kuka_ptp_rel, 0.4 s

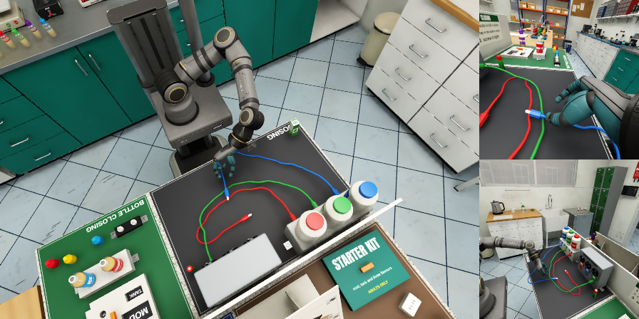R joints 83 -69 91 116 20 57 127, 447 41 69, 57 -23 -79, -35 -94 2, 15, tips 13 20 104, 13 59 105, 5 37 62. Torso joints 535. Base. Camera 814 -18 899, -43 14 -89, 43 90 -6

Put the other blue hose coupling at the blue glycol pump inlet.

PTP_REL {A1 1.60, A2 4.02, A3 3.29, A4 5.64, A5 1.02, A6 -17.05, A7 -9.06}
GRIP(14.6)
